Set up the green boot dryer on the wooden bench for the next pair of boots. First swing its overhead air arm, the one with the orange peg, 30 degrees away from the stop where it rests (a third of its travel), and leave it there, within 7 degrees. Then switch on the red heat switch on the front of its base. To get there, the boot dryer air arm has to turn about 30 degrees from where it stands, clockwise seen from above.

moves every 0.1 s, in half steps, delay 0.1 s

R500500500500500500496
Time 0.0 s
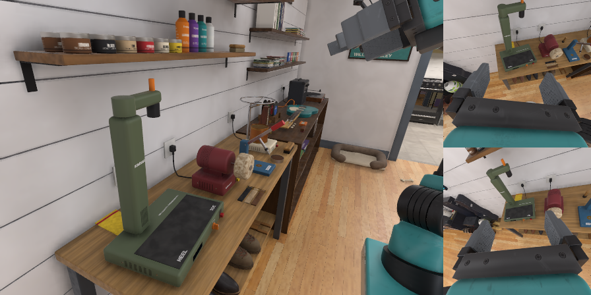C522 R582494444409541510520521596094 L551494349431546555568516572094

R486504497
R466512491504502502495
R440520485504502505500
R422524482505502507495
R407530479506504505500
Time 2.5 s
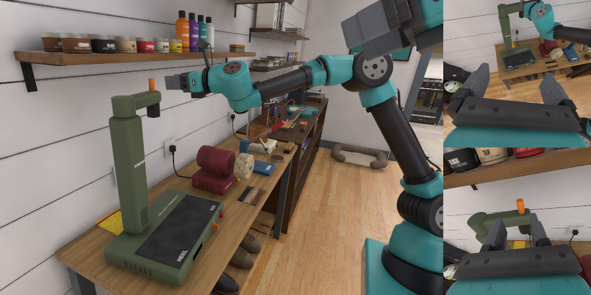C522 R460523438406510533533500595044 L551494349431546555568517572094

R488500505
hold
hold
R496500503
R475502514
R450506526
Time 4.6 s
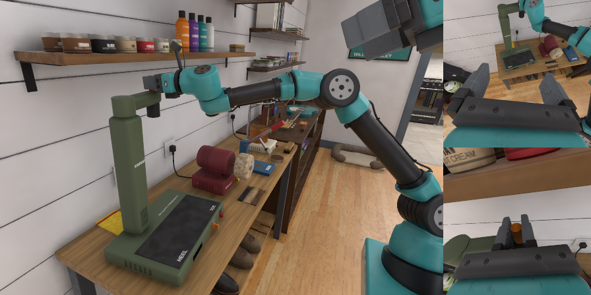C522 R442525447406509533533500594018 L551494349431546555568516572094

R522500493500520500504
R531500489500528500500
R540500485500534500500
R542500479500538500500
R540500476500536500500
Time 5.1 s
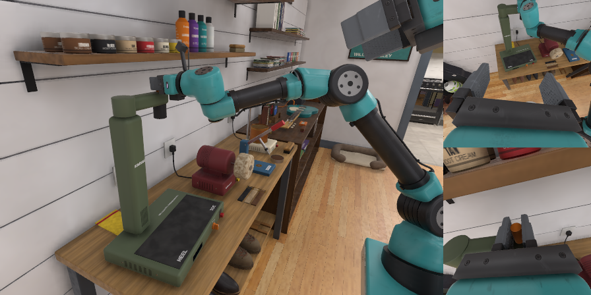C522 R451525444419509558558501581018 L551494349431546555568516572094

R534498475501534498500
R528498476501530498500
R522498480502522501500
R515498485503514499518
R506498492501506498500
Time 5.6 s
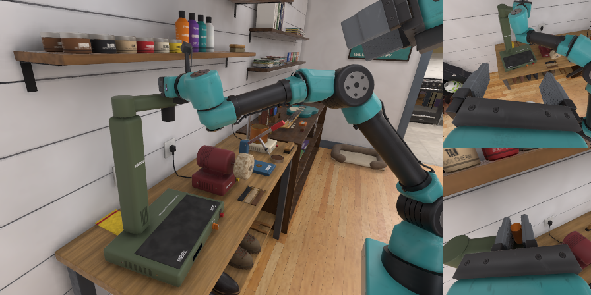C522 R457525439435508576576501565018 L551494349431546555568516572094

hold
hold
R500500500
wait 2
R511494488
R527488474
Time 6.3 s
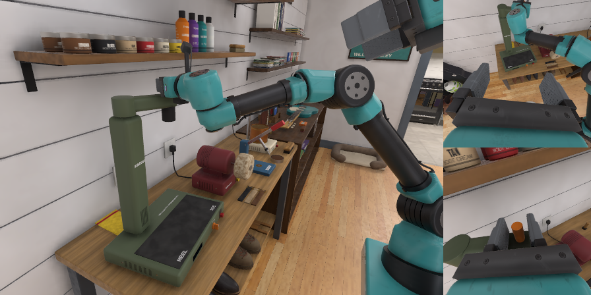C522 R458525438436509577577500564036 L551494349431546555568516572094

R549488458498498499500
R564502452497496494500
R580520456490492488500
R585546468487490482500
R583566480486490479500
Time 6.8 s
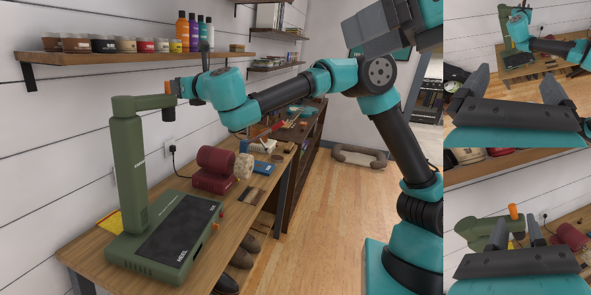C522 R472526427434514574574499567036 L551494349431546555568516572094

R574582492486488479500
R568592504486488479500
R564598511486488479500
R555602515484488478500
R552604518484488478500
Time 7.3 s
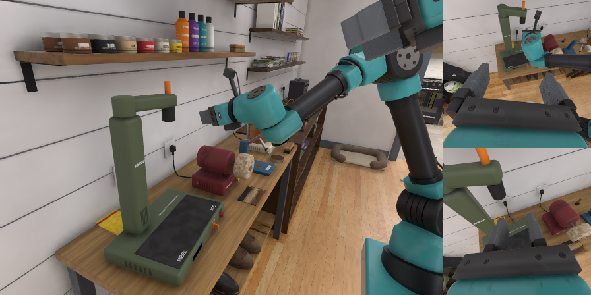C522 R494551425431537562565494576036 L551494349431546555568516572094

R544604519486488479500
R543604518486488479500
R540606519486488479500
R537606519486488479500
R533606519486488479500
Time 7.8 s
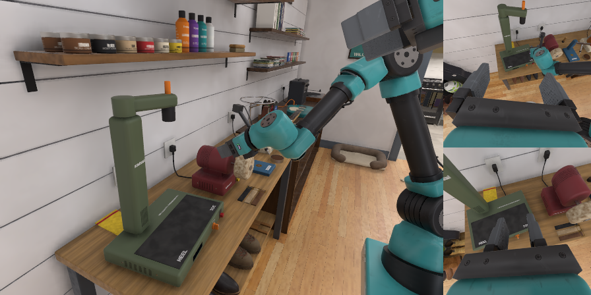C522 R506580430433557548554493584036 L551494349431546555568516572094

R528610519486488479500
R525608517486488479500
R525610517486488479500
R523610517485486481500
R518608514485488481500
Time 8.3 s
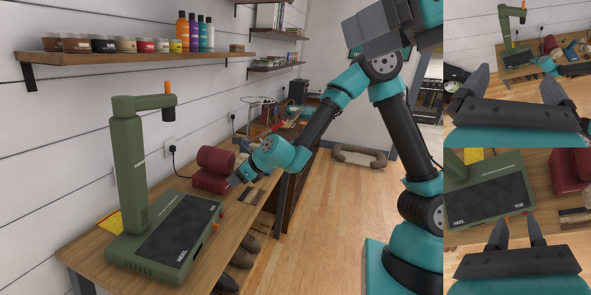C522 R514610435441575531543496590036 L551494349431546555568516572094

R515600510489490483500
R510588507490490484500
R506568505491492486500
R505548503493494492500
R504524502
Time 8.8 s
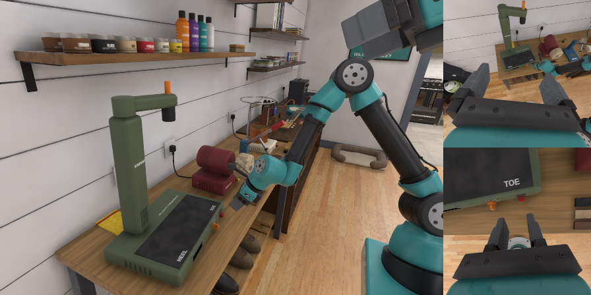C522 R517634437451585518534499594036 L551494349431546555568516572094

hold
R498500499
hold
R499502502499500497500
R493514510498500495500
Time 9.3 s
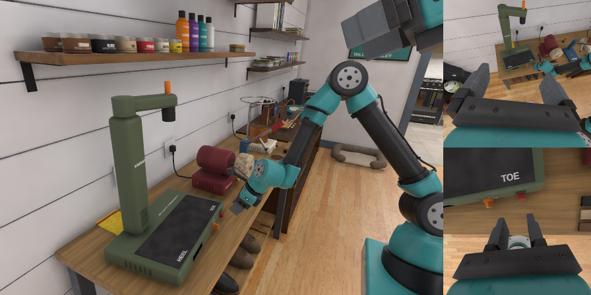C522 R517636438452586517533500594036 L551494349431546555568516572094

R482530518497500489500
R477542522496500487500
R475546521496500487500
R477544517496502487500
R478538511497502489500
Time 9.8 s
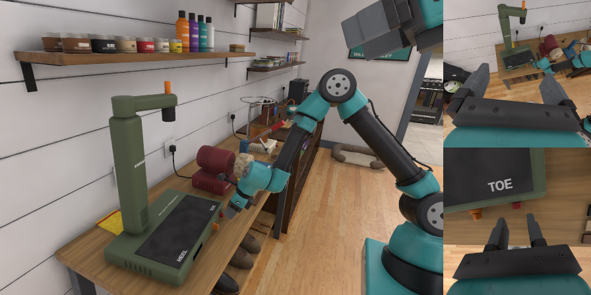C522 R511645443461591514533500594036 L551494349431546555568516572094

R483528507497500492500
R488520505498500495500
hold
R500502500501500498500
hold
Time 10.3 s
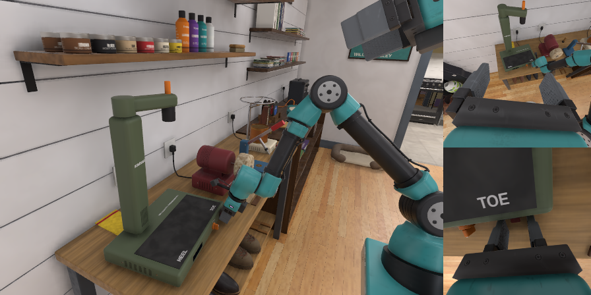C522 R508651444466593512534500594036 L551494349431546555568516572094

R500500500500500500475
hold
hold
hold
hold
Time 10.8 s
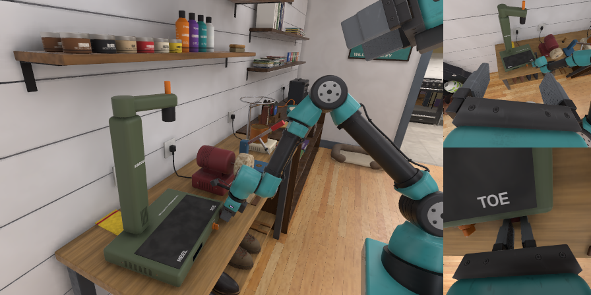C522 R508651444466593512534500594015 L551494349431546555568516572094

hold
R500496500500500500495
R500490500500500500504
R500484500
R500482500
R500486500
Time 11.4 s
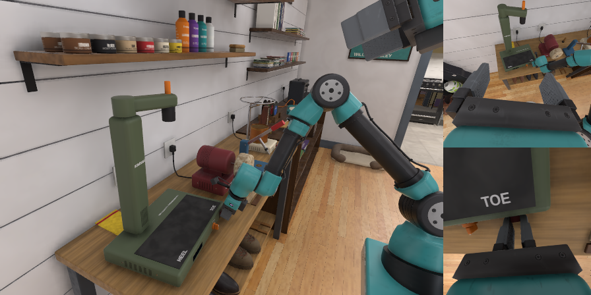C522 R508648444466593512534500594015 L551494349431546555568516572094

R500492500
R500496500500500500519
hold
hold
hold
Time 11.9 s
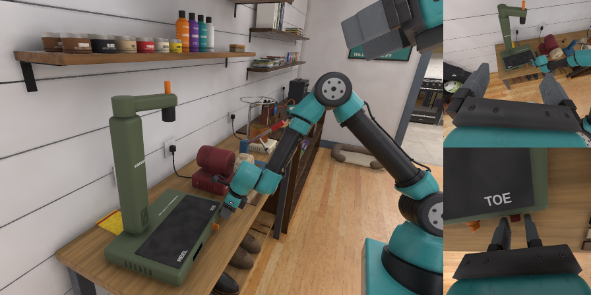C522 R508647444466593512534500594032 L551494349431546555568516572094

hold
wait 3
R511488497501500503511
R522472493502500505526
R532456490503500506500
R541444486503500508540
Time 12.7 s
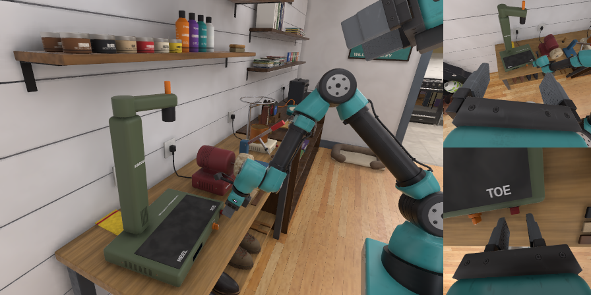C522 R513641443463592513534500594034 L551494349431546555568516572094

R547434484503500511540
R547428484503500511540
R542430484503500508540
R538438488503500508536
R530452491503500508500
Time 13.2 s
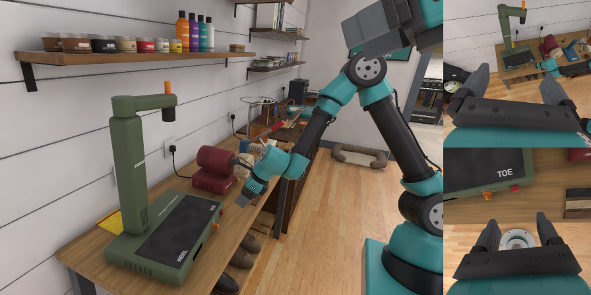C522 R525623438455588516534500594076 L551494349431546555568516572094

R520466492
R509482496
R503494499500500500500
hold
hold
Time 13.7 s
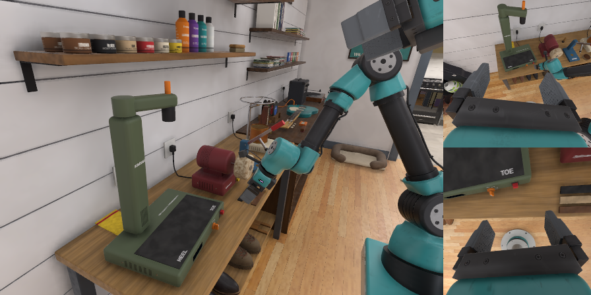C522 R527618437453587517534500594094 L551494349431546555568516572094

R500500500
hold
hold
hold
hold
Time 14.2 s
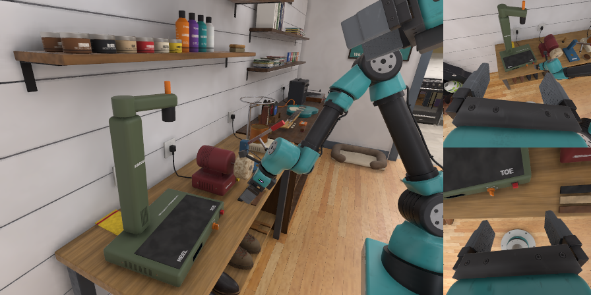C522 R527618437453587517534500594094 L551494349431546555568516572094

hold
hold
hold
hold
hold
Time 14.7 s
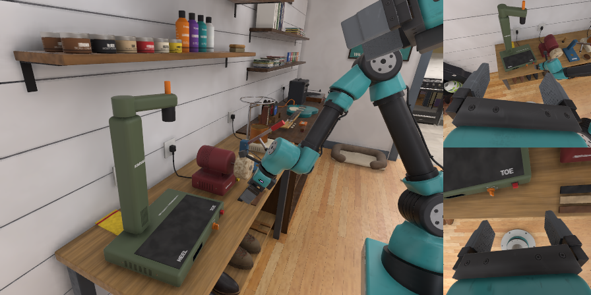C522 R527618437453587517534500594094 L551494349431546555568516572094

done
